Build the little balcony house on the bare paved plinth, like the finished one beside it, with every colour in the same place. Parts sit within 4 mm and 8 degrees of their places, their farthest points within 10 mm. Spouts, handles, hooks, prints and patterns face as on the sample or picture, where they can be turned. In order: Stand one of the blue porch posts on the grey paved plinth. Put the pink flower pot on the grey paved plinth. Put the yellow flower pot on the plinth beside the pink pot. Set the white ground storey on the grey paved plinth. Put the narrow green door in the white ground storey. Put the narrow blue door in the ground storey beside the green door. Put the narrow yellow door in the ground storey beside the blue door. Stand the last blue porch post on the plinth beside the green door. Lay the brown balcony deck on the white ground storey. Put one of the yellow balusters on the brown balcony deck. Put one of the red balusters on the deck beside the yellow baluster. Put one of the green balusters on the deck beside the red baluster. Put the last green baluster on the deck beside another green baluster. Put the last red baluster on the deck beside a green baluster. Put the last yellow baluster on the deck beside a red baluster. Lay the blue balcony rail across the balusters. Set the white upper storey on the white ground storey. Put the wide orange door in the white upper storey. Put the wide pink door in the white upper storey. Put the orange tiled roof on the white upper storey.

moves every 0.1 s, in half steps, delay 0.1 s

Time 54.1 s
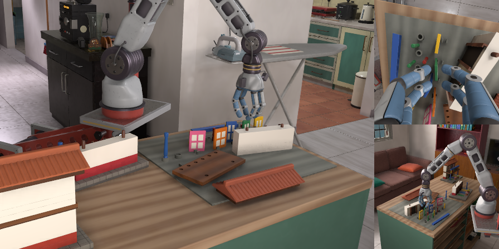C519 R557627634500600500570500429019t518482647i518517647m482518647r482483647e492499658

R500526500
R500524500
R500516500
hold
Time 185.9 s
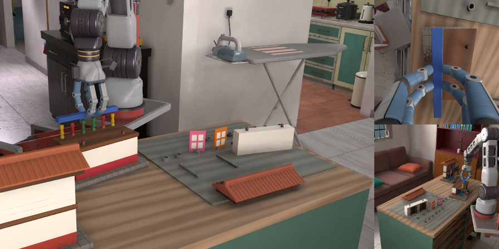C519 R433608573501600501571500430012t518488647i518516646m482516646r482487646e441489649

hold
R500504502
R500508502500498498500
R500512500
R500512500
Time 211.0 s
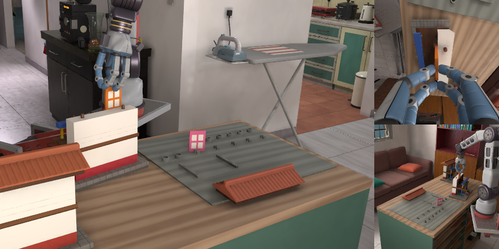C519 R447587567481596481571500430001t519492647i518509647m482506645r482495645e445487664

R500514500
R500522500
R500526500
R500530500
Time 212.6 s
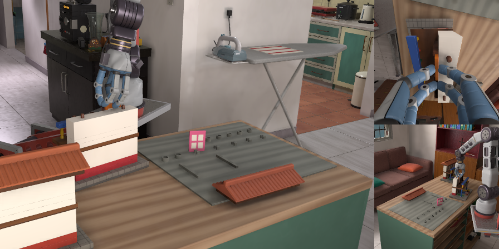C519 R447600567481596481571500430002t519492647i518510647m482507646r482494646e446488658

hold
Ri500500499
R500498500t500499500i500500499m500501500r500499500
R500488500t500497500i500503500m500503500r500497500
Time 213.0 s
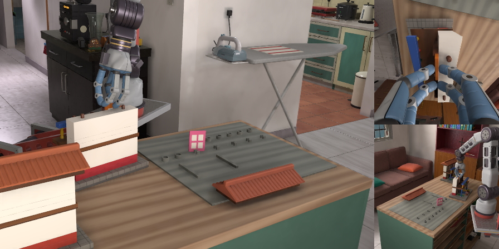C519 R447600567481596481571500430005t519490647i518511647m482508646r482493646e446488658

R502478500t500493499i500507499m500507500r500492500
R504472502t500493499m500508500r500491500
R506474504t500495500i500504500m500507501r500492501
R513476509500504500500
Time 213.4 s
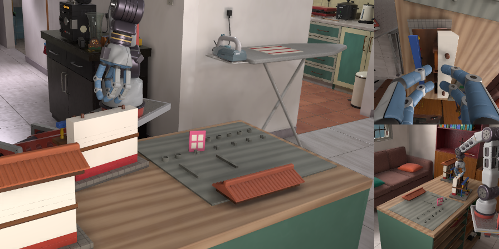C519 R448594567481596481571500430019t519483646i518518646m482516646r482485646e446487661

R525482516500506500500
R548492529500512500500
R569506541502518500500
R582520548502522500500
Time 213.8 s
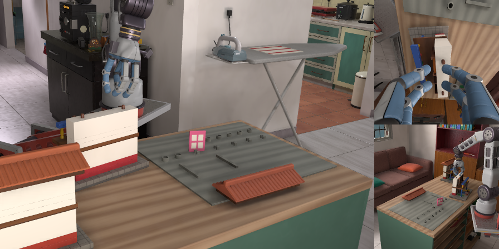C519 R455592571480596482567500426020t519482647i518518647m482517647r482483647e446487664

R586530552500524498500
R586538552500524498500
R584542552502524500500
R584544550502522500500
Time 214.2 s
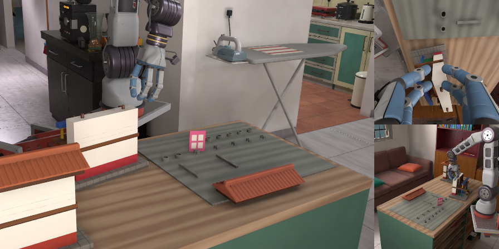C519 R474600584477596487551500414020t519482647i518518647m482517647r482483647e451487662

R584544550500522498500
R584546548500522498500
R584548548502524498500
R582550548502522498500
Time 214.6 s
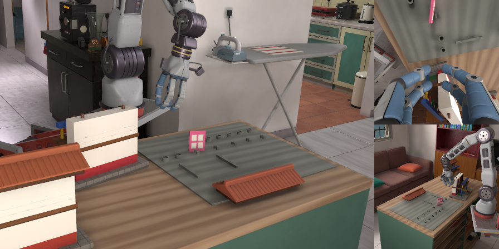C519 R490608593475596490539500408020t519482647i518518647m482517647r482483647e457488658

R578550547500522498500
R569550543500520498500
R559550534500516498500
R540542521502510498500
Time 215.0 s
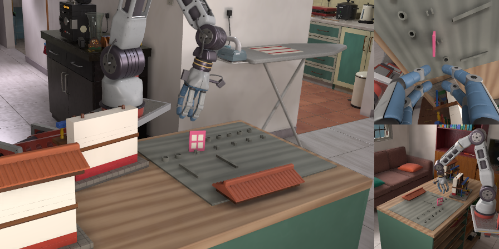C519 R506620603474596494524500403020t519482647i518518647m482517647r482483647e471493652

R523534512502506500500
R508518505
hold
hold
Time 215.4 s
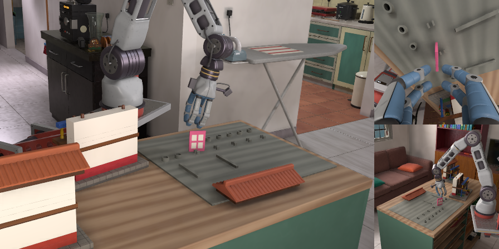C519 R509624605474596495521501402020t519482647i518518647m482517647r482483647e475494649

hold
R502506498
R504512498498498498500
R502520498
R500524500
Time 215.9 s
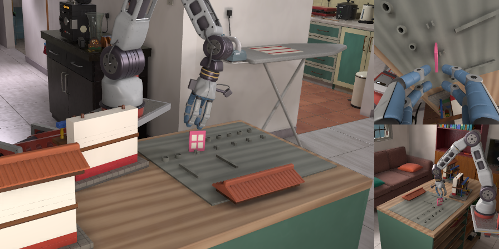C519 R510626604475597494522500402020t519482647i518518647m482517647r482483647e476495649

R500528500
R500524500
R500514500
R500506500
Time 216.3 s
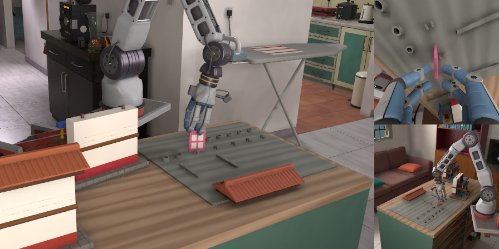C519 R510631604475597494522500402020t519482647i518518647m482517647r482483647e479497646

hold
hold
Rt500502500i500498500m500498500r500502500
Rt500505500i500495500m500495500r500505500
Rt500505500i500495500m500495500r500505500
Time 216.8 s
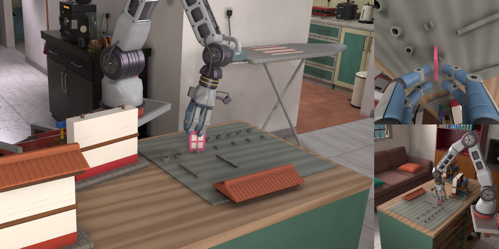C519 R510632604475597494522500402019t519482647i518518647m482517647r482483647e479497646

Rt500505500i500494500m500495500r500505500
Rt500505500i500494500m500494500r500506500
Rt500505500i500494500m500495500r500506500
Rt500505500i500494500m500494500r500506500
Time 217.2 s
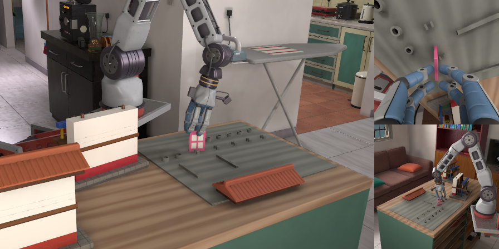C519 R510632605475597494522500402005t519489647i518511647m482510647r482490647e479497646

Rt500502499i500497499m500498499r500502499
Rt500505497i500492496m500494497r500505497
Rt500508495i500487493m500490494r500510494
Rt500510495i500486493m500488494r500512494
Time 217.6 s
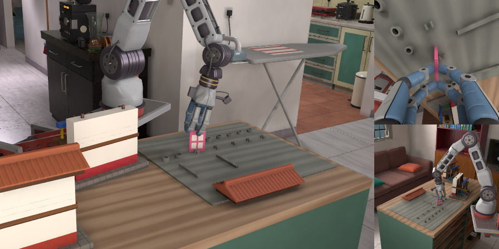C519 R510631604475597494522500402003t519490647i518509647m482507646r482493646e479497646

hold
hold
R500486500
R498468498
R496446498
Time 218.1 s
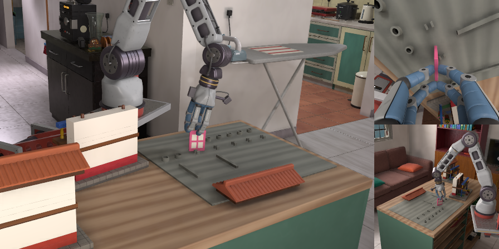C519 R510630604475597494522500402002t519491646i518509646m482506645r482494645e477496648

R492430497
R485414491500496500500
R477404484500494500500
R466402476500492502500
